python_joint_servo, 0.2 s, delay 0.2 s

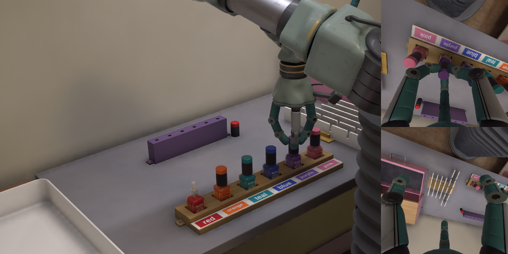R joints 109 32 -80 106 -116 131 121, 433 -130 300, 0 0 -100, 0 100 0, 142, tips 0 -82 147, 71 41 147, -71 41 147. L joints 115 27 -130 124 -103 65 -137, 395 134 81, 0 0 -100, -89 47 0, 16, tips 0 15 146, 15 -8 146, -14 -8 146. Torso joints 308. Base. Camera -531 749 616, 85 -34 -41, -40 -91 -6
right.servo_j([1.896, 0.563, -1.399, 1.857, -2.028, 2.281, 2.109])
right.gripper.move(0.142)
right.move_thumb(0.000, -0.082, 0.147)
right.move_index(0.071, 0.041, 0.147)
right.move_middle(-0.071, 0.041, 0.147)
left.servo_j([2.005, 0.470, -2.269, 2.169, -1.804, 1.129, -2.394])
left.gripper.move(0.016)
left.move_thumb(0.000, 0.015, 0.146)
left.move_index(0.015, -0.008, 0.146)
left.move_middle(-0.014, -0.008, 0.146)
torso.move(0.308)
base.move(0.000, 0.000, 0.000)

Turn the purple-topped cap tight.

left.servo_j([2.012, 0.462, -2.284, 2.163, -1.793, 1.110, -2.585])
left.gripper.move(0.001)
left.move_thumb(0.000, 0.004, 0.141)
left.move_index(0.000, 0.000, 0.138)
left.move_middle(0.001, -0.001, 0.138)
